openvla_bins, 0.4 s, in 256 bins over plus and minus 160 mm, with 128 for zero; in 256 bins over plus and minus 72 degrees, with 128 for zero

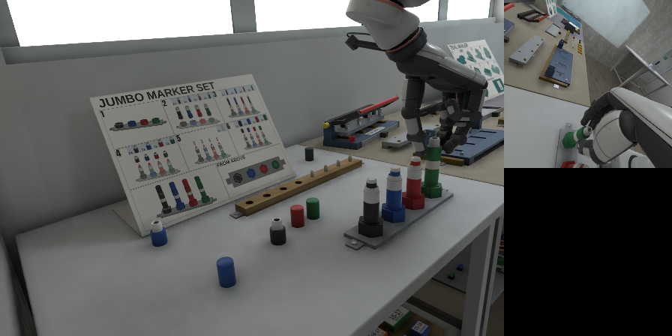R 352 -47 665, 10 95 29, 97 -16 18, 28, tips 21 42 176, 34 91 178, 9 92 177, -14 57 94, -31 55 85. Base. Camera 1167, -10 -94 -32

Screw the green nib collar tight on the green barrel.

130 128 127 121 52 103 53 128 128 128 128 128 128 128 128 128 128 128 128 128 128 128 128 128 128
